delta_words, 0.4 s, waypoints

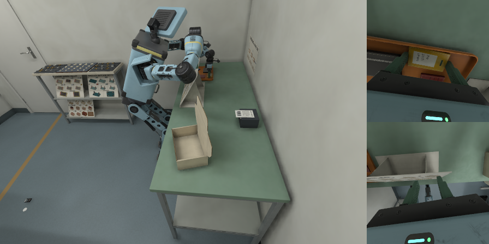R 52 484 1191, 0 100 0, 3 0 -100, 45. L 203 786 1661, 0 100 0, -19 0 -98, 94. Base. Camera 802, -5 64 76, 100 8 0

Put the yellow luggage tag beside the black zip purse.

R right 0 L left 3 up 31 away 28 ccw 1 close 6 B500500500
